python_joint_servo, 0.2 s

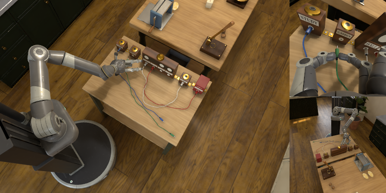R joints -71 79 -61 116 141 60 -48, 702 225 51, 75 27 -60, 51 -82 26, 5, tips 0 -17 158, 30 125 157, 0 11 160, -30 126 155. Torso joints 736. Camera 310 -525 1466, 22 29 -93, 80 -59 0
arm.servo_j([-1.237, 1.376, -1.073, 2.022, 2.453, 1.050, -0.830])
arm.gripper.move(0.005)
arm.move_thumb(0.000, -0.017, 0.158)
arm.move_index(0.030, 0.125, 0.157)
arm.move_middle(0.000, 0.011, 0.160)
arm.move_ring(-0.030, 0.126, 0.155)
torso.move(0.736)

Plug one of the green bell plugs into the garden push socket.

arm.servo_j([-1.263, 1.382, -1.049, 1.945, 2.586, 0.778, -0.687])
arm.gripper.move(0.000)
arm.move_thumb(0.000, 0.000, 0.147)
arm.move_index(0.030, 0.126, 0.155)
arm.move_middle(0.000, -0.015, 0.142)
